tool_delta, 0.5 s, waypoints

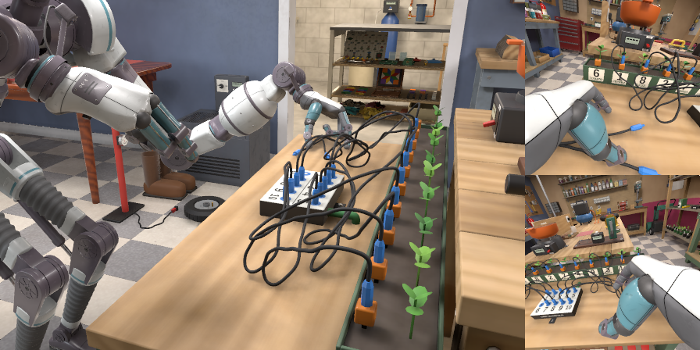R -148 214 662, 39 76 52, 81 -1 -59, 50, tips 21 9 154, 21 106 155, 9 55 93. L 183 387 1228, -5 76 -64, -100 1 8, 56, tips 21 -6 154, 21 -110 155, 9 -55 92. Base. Camera 409, 0 37 93, 100 0 0

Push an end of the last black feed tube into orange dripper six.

R500500500500500500499t501500500m500500499 L508500490500500500495t500497500i500503500m500500501 B500500500
